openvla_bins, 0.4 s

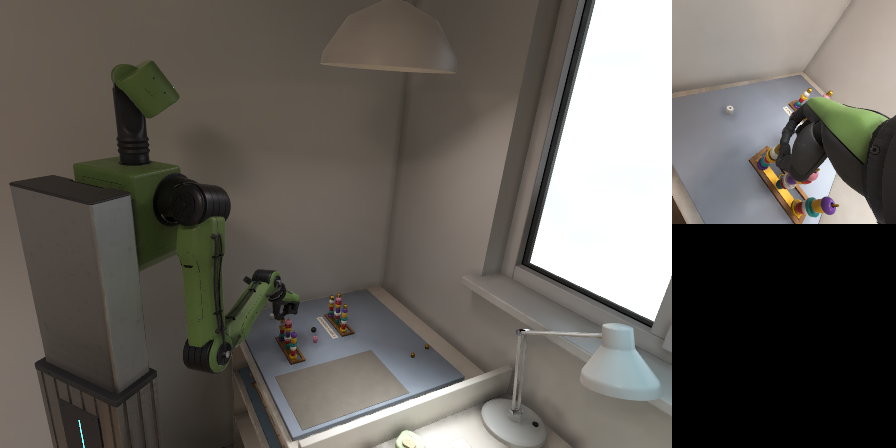R -174 314 1347, -11 91 39, 61 -25 75, 0, tips 18 40 106, 21 50 107, 6 45 63, -10 43 56. Base. Camera 1624, 7 -94 -33

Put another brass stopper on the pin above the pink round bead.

143 97 123 134 135 124 27 127 113 132 126 145 131 128 128 135 128 127 134 128 128 128
